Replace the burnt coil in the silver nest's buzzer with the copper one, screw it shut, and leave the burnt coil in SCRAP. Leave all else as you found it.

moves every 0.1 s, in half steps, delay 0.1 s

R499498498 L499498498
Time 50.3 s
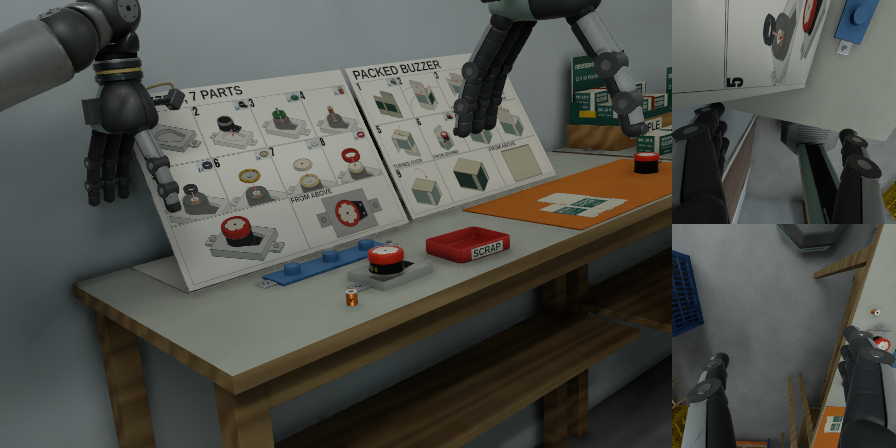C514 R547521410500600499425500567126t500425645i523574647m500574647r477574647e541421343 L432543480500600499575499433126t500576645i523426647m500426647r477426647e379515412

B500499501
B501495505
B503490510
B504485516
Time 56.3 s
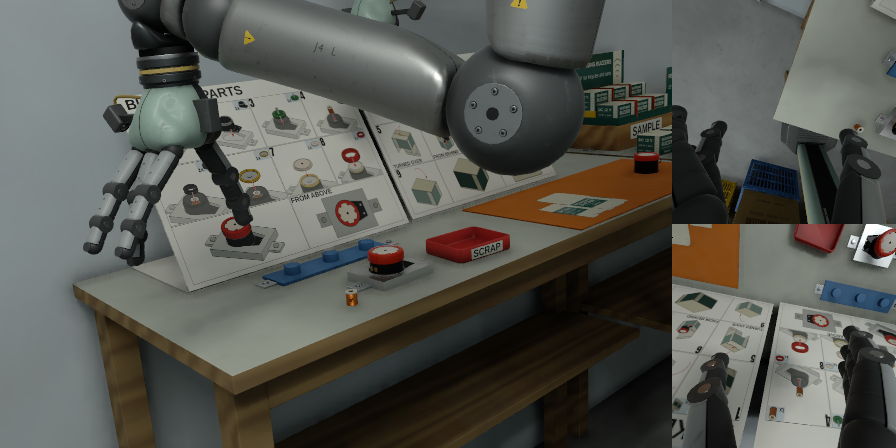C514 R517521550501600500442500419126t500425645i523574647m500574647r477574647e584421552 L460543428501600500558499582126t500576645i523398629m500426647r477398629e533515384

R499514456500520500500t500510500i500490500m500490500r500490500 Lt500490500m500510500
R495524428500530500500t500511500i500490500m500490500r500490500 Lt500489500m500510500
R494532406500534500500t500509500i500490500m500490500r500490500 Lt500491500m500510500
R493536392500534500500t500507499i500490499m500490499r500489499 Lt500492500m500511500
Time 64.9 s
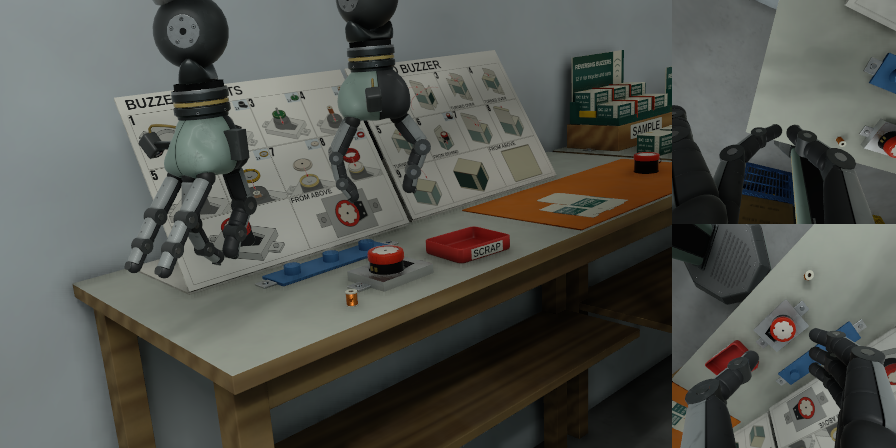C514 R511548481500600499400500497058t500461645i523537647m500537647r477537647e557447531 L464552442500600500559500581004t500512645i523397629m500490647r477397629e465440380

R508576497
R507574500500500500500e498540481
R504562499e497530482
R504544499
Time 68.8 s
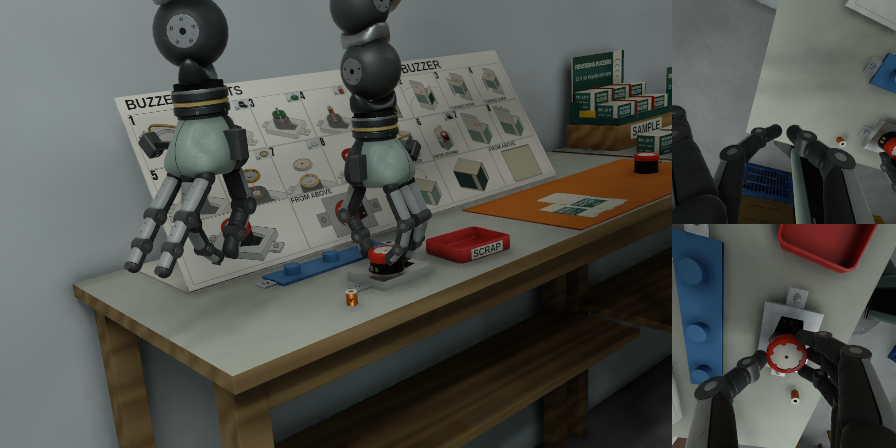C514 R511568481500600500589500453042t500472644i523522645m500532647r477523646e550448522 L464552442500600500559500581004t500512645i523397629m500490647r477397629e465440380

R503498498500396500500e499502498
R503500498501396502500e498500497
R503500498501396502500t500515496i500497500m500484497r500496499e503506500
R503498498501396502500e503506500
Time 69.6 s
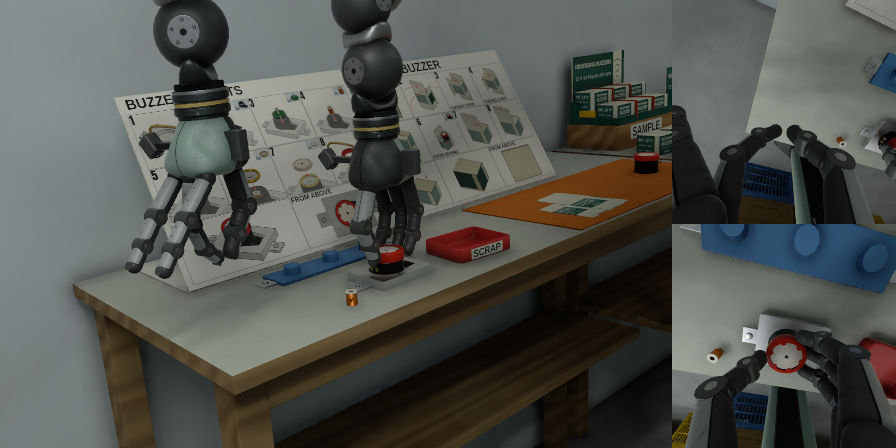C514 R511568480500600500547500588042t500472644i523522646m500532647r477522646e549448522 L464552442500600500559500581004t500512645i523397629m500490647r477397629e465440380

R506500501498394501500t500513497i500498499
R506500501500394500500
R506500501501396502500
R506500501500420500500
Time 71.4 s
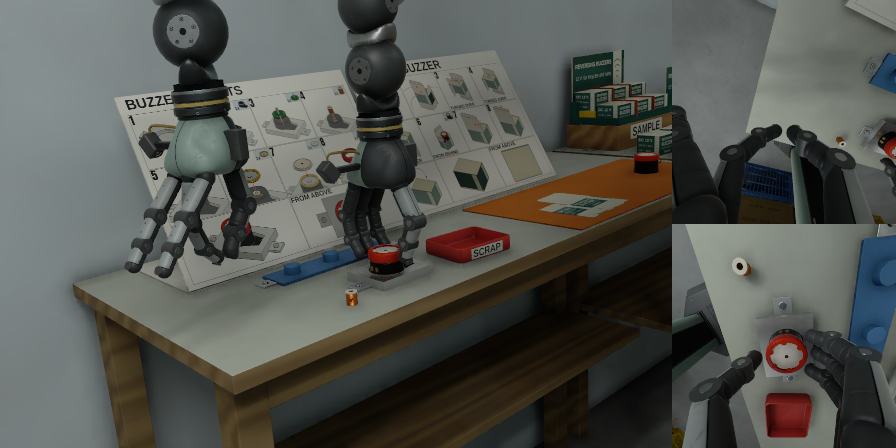C514 R512568480500600500438500578058t500464645i523534646m500540647r477533646e546440518 L464552442500600500559500581004t500512645i523397629m500490647r477397629e465440380

Rm500497499
hold
Rm500498500
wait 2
R503498500500526500500
R502498499498556501500
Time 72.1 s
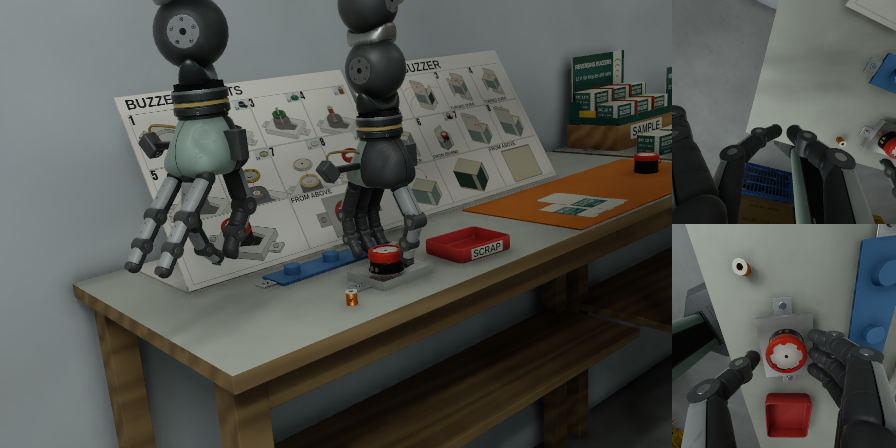C514 R512568480500600500440500580056t500463645i523535647m500536646r477535647e546440518 L464552442500600500559500581004t500512645i523397629m500490647r477397629e465440380

R500500500498580501500
R500500500500596500500
R500498500500602500500
R500498500500604500500
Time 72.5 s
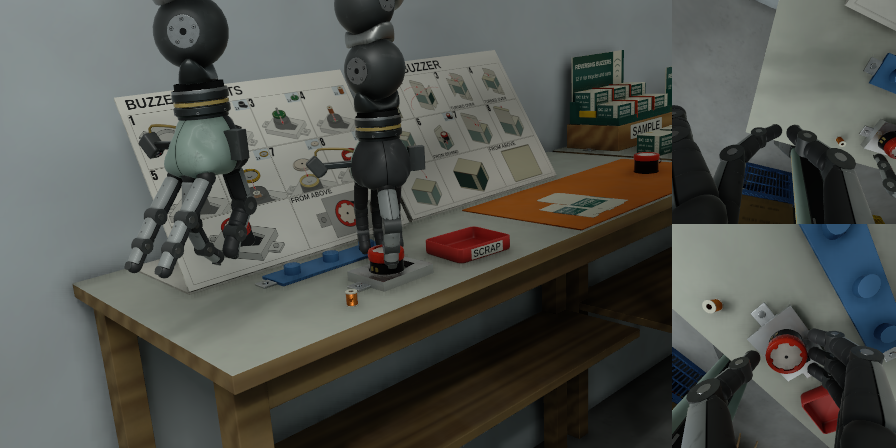C514 R512568480500600500498500600056t500463645i523535647m500536646r477535647e549446521 L464552442500600500559500581004t500512645i523397629m500490647r477397629e465440380

R500498500500606500500
R501498502500602500500
R500498503498604501500
R500500503498604501500
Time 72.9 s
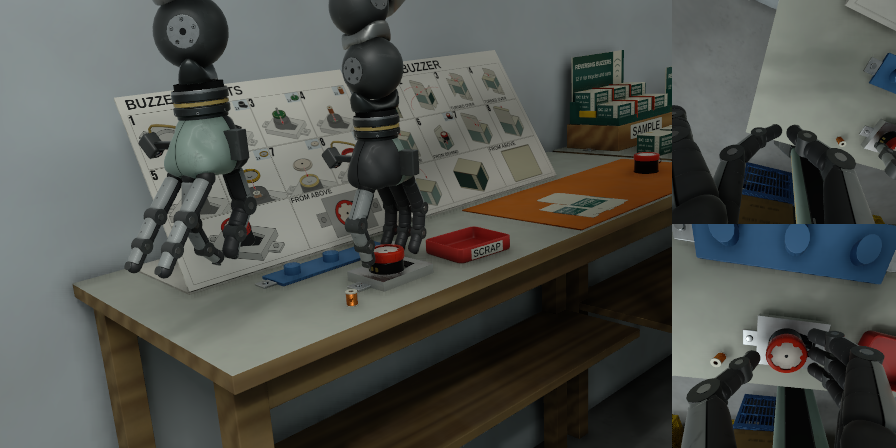C514 R511568480500600500570500572056t500463645i523535647m500536646r477535647e553454524 L464552442500600500559500581004t500512645i523397629m500490647r477397629e465440380

R501500502500604500500
R502498503500604500500
R501498502500604500500
R502498503500606500500
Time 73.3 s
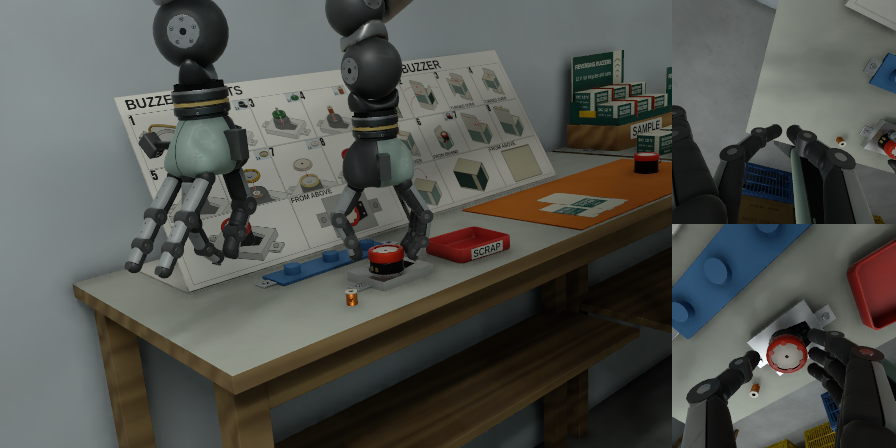C514 R511568481500600501600500502056t500463645i523535647m500536646r477535647e557461525 L464552442500600500559500581004t500512645i523397629m500490647r477397629e465440380

R502498503500606500500e512524499
R504500502500604500500
R504500502500604500500
R504498502498604501500e509514498
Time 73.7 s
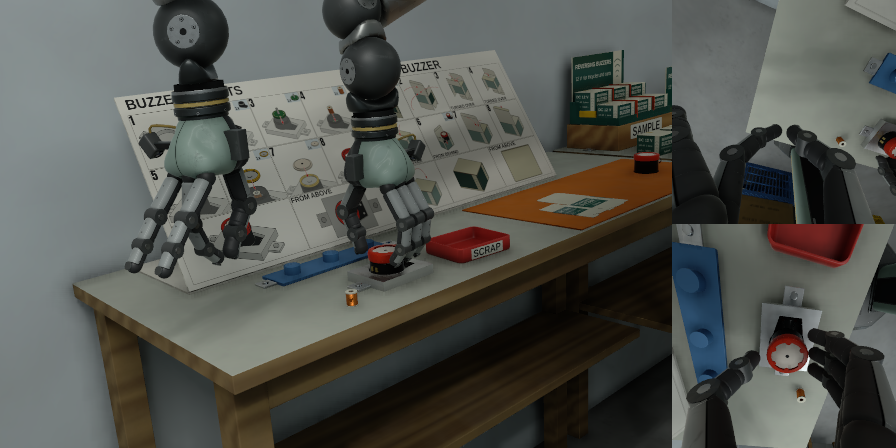C514 R511568481501600501572500430056t500463645i523535647m500536646r477535647e560467525 L464552442500600500559500581004t500512645i523397629m500490647r477397629e465440379

R506498501498606501500e503504500
R506498501500606500500e498498501
R506498501499604498500e502504499
R504498499497602500500e500500500
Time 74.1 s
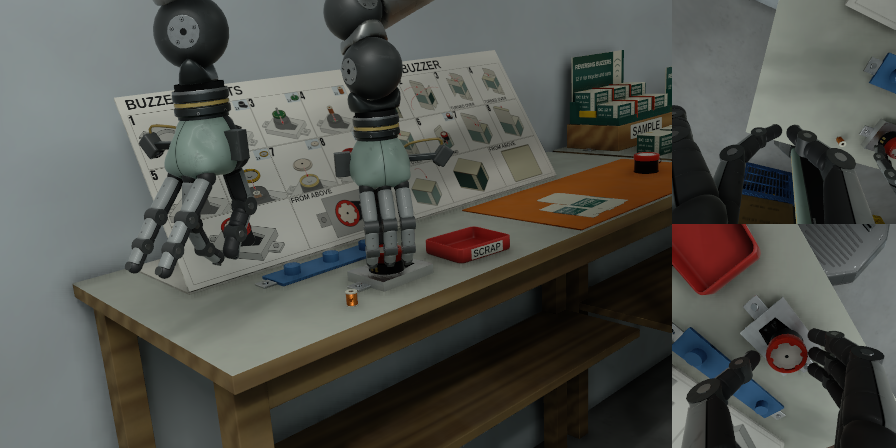C514 R512568482501600501501501400056t500463645i523535647m500536646r477535647e562469526 L464552442500600500559500581004t500512645i523397629m500490647r477397629e465440380

R504500499500604500500e500500500
R504498499500604500500e500498500
R506498498498604501500e503502500
R506498498500604500500e501500502
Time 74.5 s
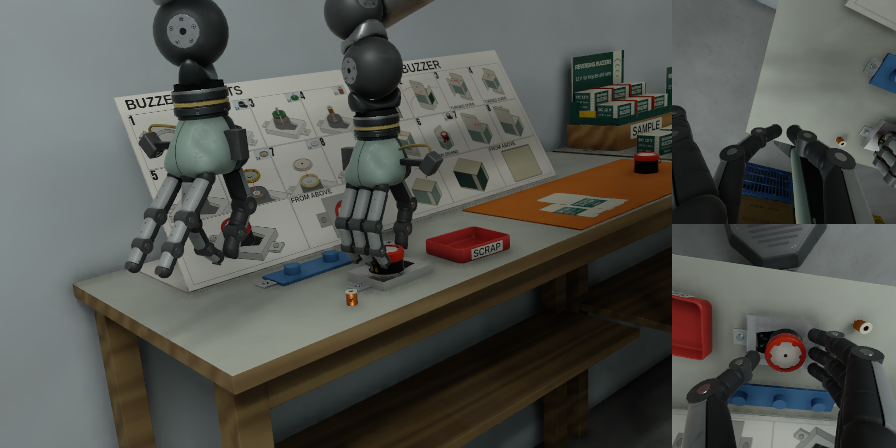C514 R512568482501600500430500428056t500463645i523535647m500536646r477535647e562469526 L464552442500600500559500581004t500512645i523397629m500490647r477397629e465440380

R505498496499606498500e502506499
R503498498498596501500e499500498
R503500500500562500500
hold
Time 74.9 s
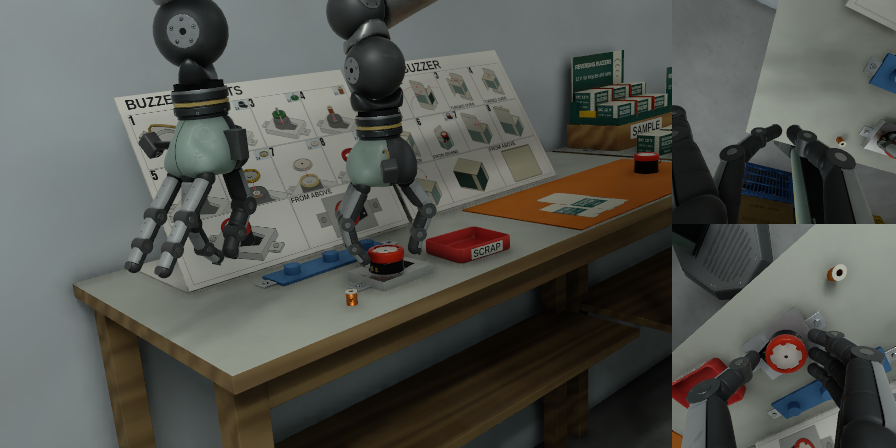C514 R512568481500600500400500493056t500463645i523535647m500536646r477535647e563470526 L464552442500600500559500581004t500512645i523397629m500490647r477397629e465440380

hold
hold
Rt500503500i500496500m500497500r500497500
Rt500507500i500493500m500493500r500493500
Rt500510500i500495500m500490500r500494500
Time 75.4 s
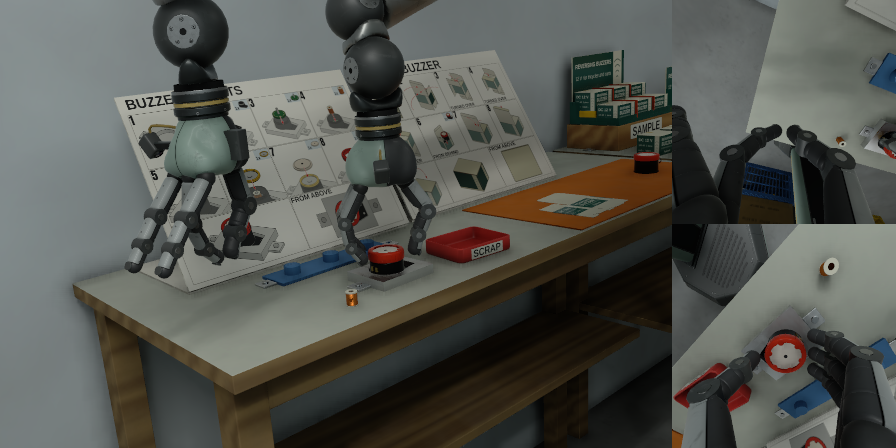C514 R512568481501600500400501496054t500464645i523534647m500535646r477534647e563469526 L464552442500600500559500581004t500512645i523397629m500490647r477397629e465440380

Rt500505500i500495500m500495500r500495500
Rt500505500i500495500m500501500r500495500
Rt500503500i500498500m500497500r500499500
Rt500508498i500497499m500494499r500497499
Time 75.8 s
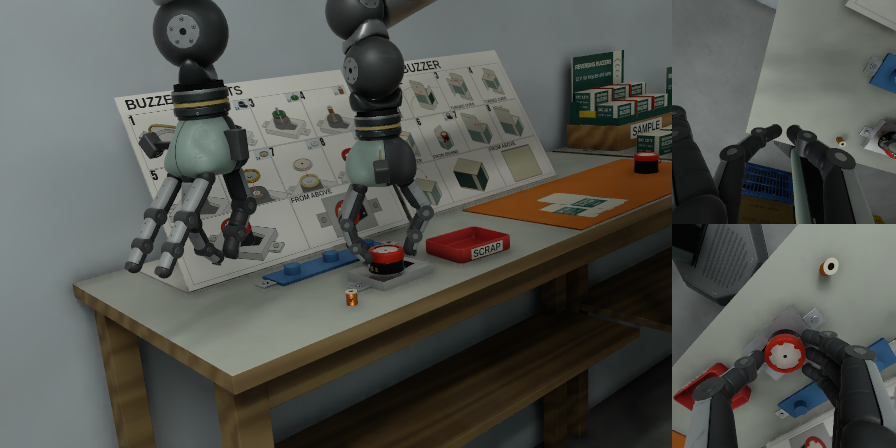C514 R512568481501600500400501496046t500469645i523528647m500533647r477528647e563469526 L464552442500600500559500581004t500512645i523397629m500490647r477397629e465440380

Rt500513496i500495498m500489498r500495498
R503498500500486500500t500514496
R503498500500462500500t500514496i500494499m500486497r500494499
R503498500500434500500m500485497
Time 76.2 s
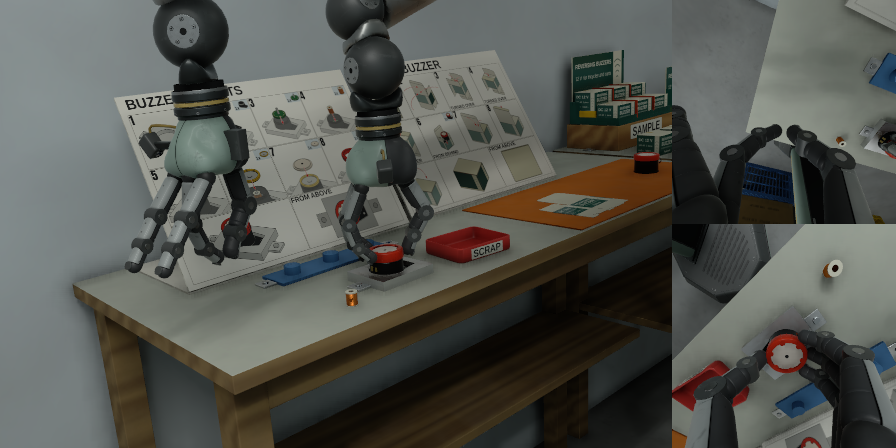C514 R512568481501600500401501489043t500472644i523525645m500533647r477524645e563469526 L464552442500600500559500581004t500512645i523397629m500490647r477397629e465440380

R503498500500412500500e484472502
R503500500500400500500
R501500502500396500500
R501498502500394500500e479468496
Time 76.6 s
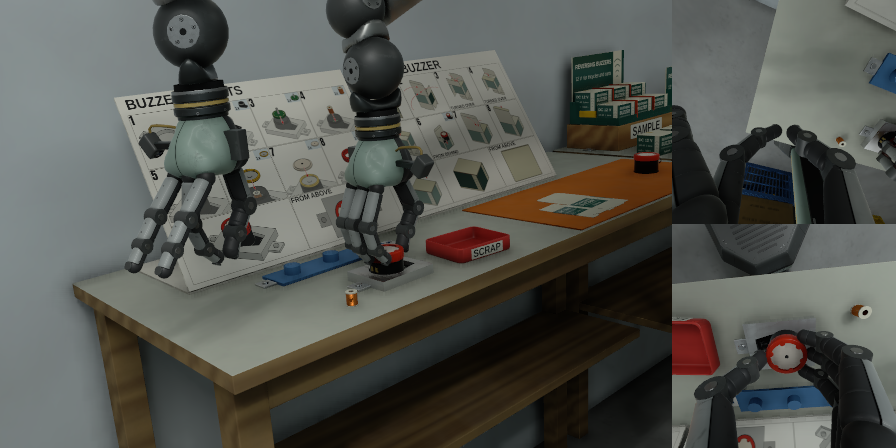C514 R512568481501600500429501430043t500472644i523524646m500533647r477523645e560464526 L464552442500600500559500581004t500512645i523397629m500490647r477397629e465440380

R501498502501394502500
R501500502501394502500
R500500500500398500500e477466490
R500498500502396499500
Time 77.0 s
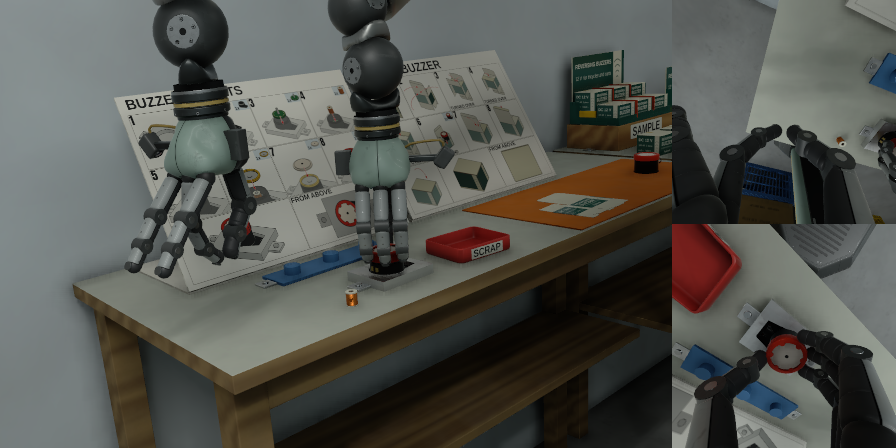C514 R512568481500600500500500400043t500472644i523524646m500533647r477523645e556458526 L464552442500600500559500581004t500512645i523397629m500490647r477397629e465440380

R500498500500396500500
R502500499500394500500
R502500499501396502500
R502498499501396502500e486482488
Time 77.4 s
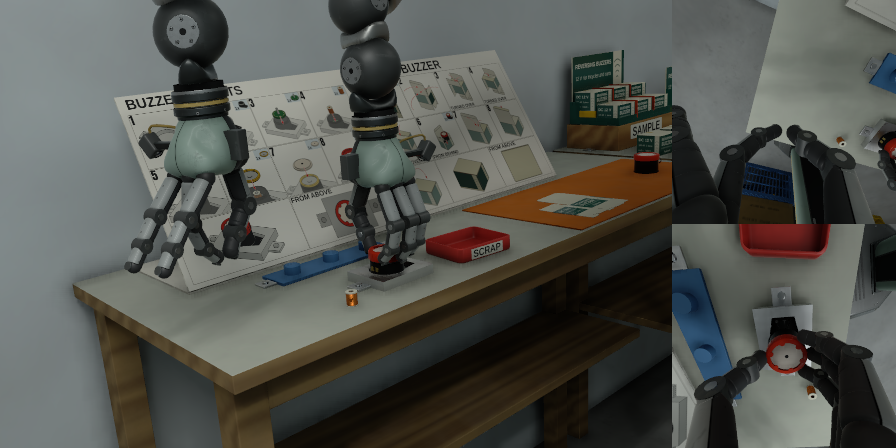C514 R511568481501600500571500429043t500472644i523524646m500533647r477523645e551450523 L464552442500600500559500581004t500512645i523397629m500490647r477397629e465440380

R502500499501396502500e491490492
R502500499500394500500e496498495
R503500498500394500500e503506500
R503500498501396502500e498502497
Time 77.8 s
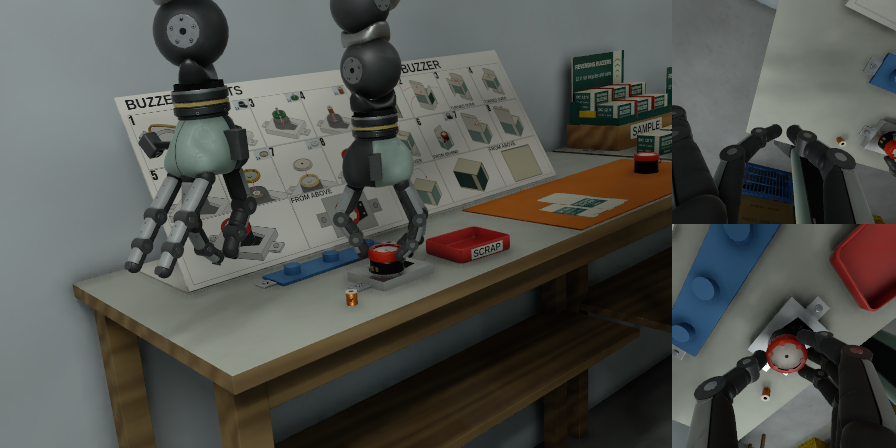C514 R511568481500600500600500500043t500472644i523524646m500533647r477523645e549447522 L464552442500600500559500581004t500512645i523397629m500490647r477397629e465440380

R504500499501396502500e499500498
R504500499500396500500e500502500
R504500499500396500500e505508504
R504500499501394502500e500498500
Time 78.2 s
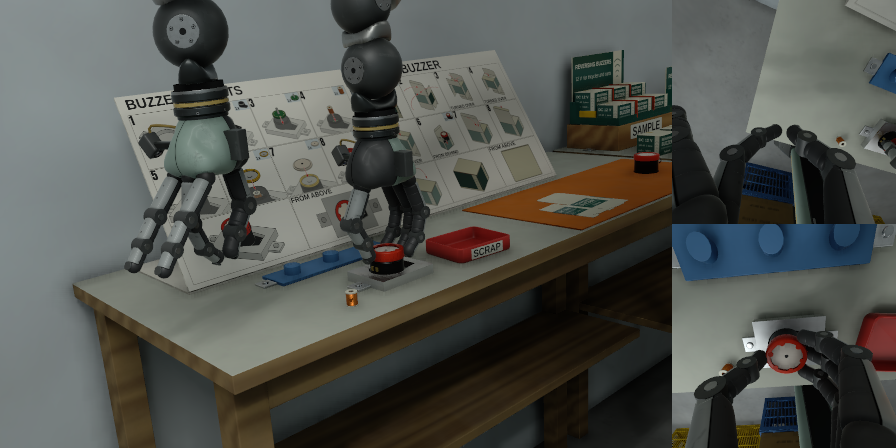C514 R511568480500600500571500570043t500472644i523524646m500533647r477523645e549447521 L464552442500600500559500581004t500512645i523397629m500490647r477397629e465440380

R504500499498394501500e500498500
R504498499500396500500e505508504
R506500501500396500500
R506500501498396501500
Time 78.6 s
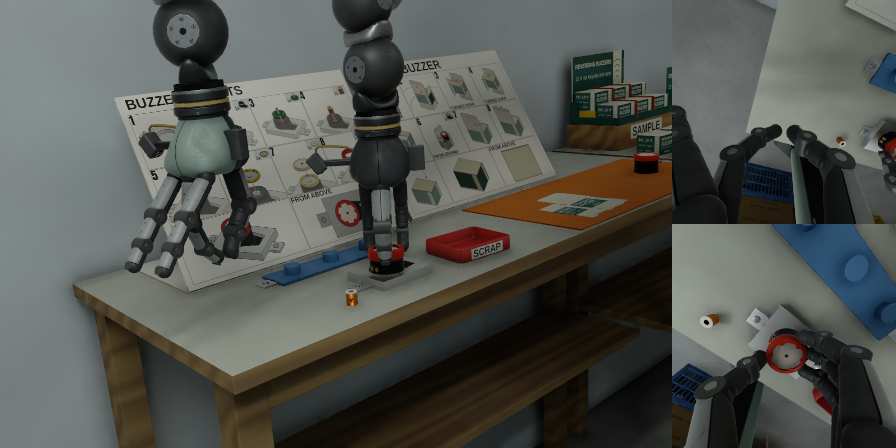C514 R512568480500600500499500600043t500472644i523524646m500533647r477523645e550447522 L464552442500600500559500581004t500512645i523397629m500490647r477397629e465439380

R506498501498396501500
R504498502500420500500
R503496500500460500500
R503494500
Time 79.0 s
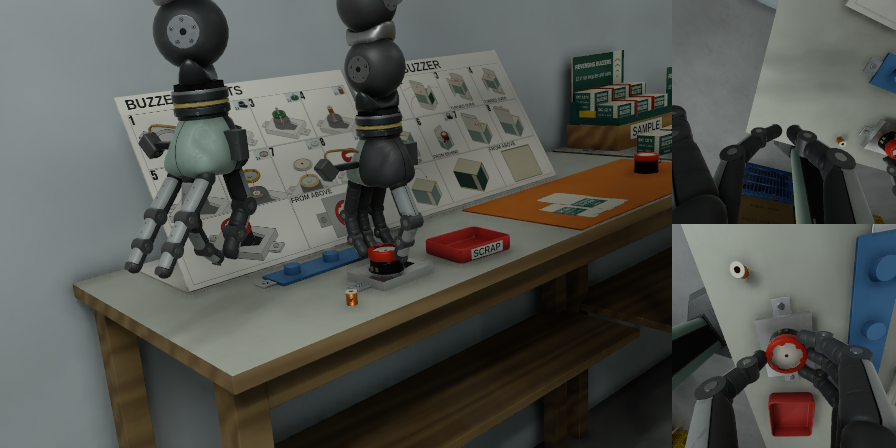C514 R512568480500600500439500579043t500472644i523524646m500533647r477523645e547441519 L464552442500600500559500581004t500512645i523397629m500490647r477397629e465440380

R503490500
hold
R503494500
R503498500
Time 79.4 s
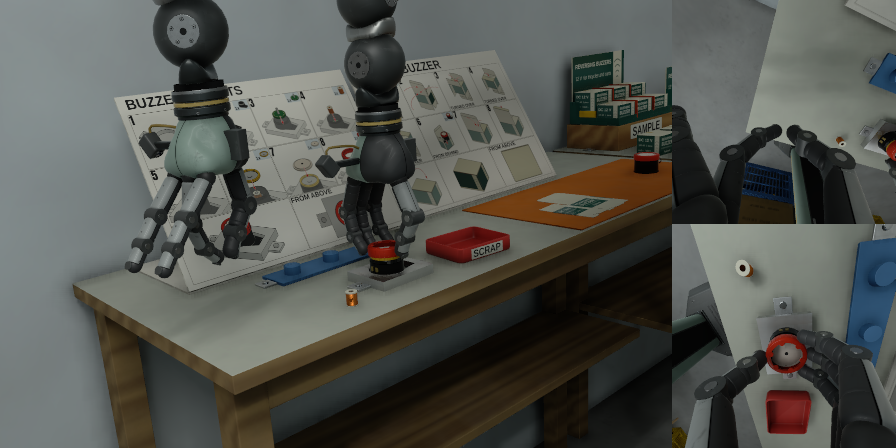C514 R512567480500600499438501578043t500472644i523524646m500533647r477523645e546440519 L464552442500600500559500581004t500512645i523397629m500490647r477397629e465439380

hold
hold
R503496500
R503492500
R503486500
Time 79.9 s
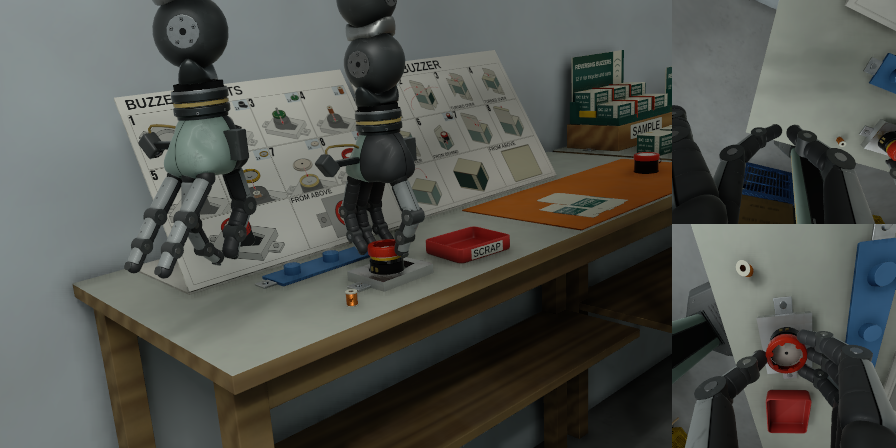C514 R512566480500600499438501578043t500472644i523524646m500533647r477523645e547440519 L464552442500600500559500581004t500512645i523397629m500490647r477397629e465439380

R503484500
R503480500
R502476503
R496474508
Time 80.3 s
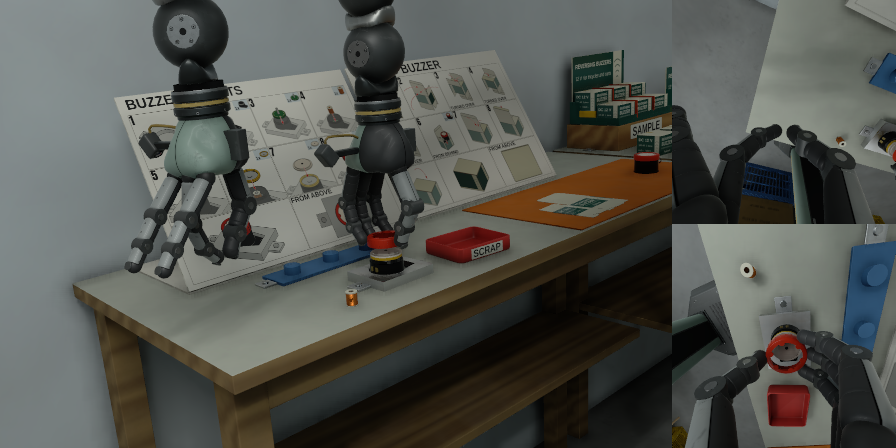C514 R512562480500600499438501578043t500472644i523524646m500533647r477523645e547438520 L464552442500600500559500581004t500512645i523397629m500490647r477397629e465439380

R486478518
R466484541
R448492560
R439498569
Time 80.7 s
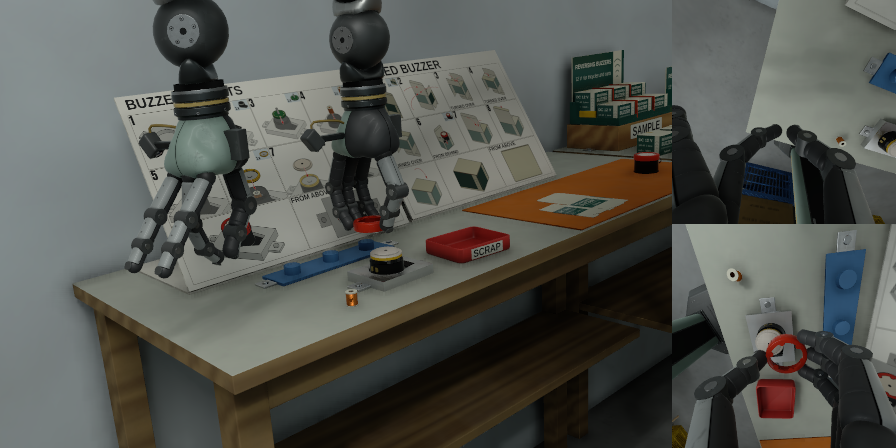C514 R506559487500600499438501578043t500472644i523524646m500533647r477523645e547434522 L464552442500600500559500581004t500512645i523397629m500490647r477397629e465439380

R439506572e485496477
R450530560e474508459
R465552539e475532454
R485560519e486548465
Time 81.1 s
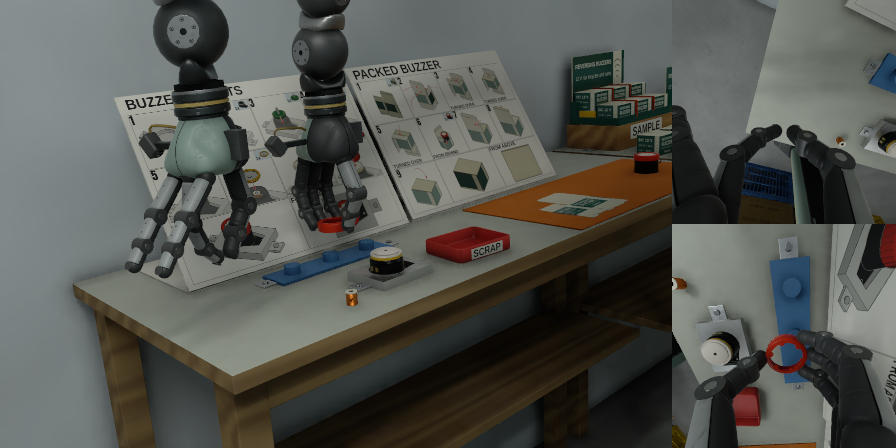C514 R494564500500600499438501578043t500472644i523524646m500533647r477523645e545434517 L464552442500600500559500581004t500512645i523397629m500490647r477397629e465440380

R498550504e491546474
R503538500
R503520500
R503508500501500502500
